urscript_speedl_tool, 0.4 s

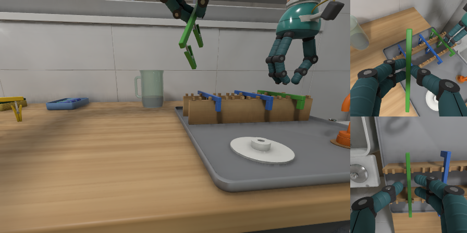R 273 3 392, 0 100 1, -99 0 -13, 18, tips 0 -18 146, 12 17 147, -12 17 147. L 35 -117 328, 34 73 59, 89 -5 -46, 3, tips 0 10 145, 12 -11 146, -12 -10 147. Base. Head 0 14. Camera 1001, 0 25 97, 100 0 0

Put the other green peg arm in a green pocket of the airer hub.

speedl(in_tool([-0.021, -0.001, 0.034, 0.00, 0.00, 0.02]), a=5) # right
rq_move(219) # right
set_thumb([0.000, 0.000, 0.000]) # right
set_index([0.000, 0.000, 0.000]) # right
set_middle([0.000, 0.000, 0.000]) # right
speedl(in_tool([0.000, 0.000, 0.000, 0.00, 0.00, 0.00]), a=5) # left
rq_move(255) # left
set_thumb([0.000, 0.000, 0.000]) # left
set_index([0.000, 0.000, 0.000]) # left
set_middle([0.000, 0.000, 0.000]) # left
set_base([0.000, 0.000, 0.000])
set_head([0.00, 0.00])
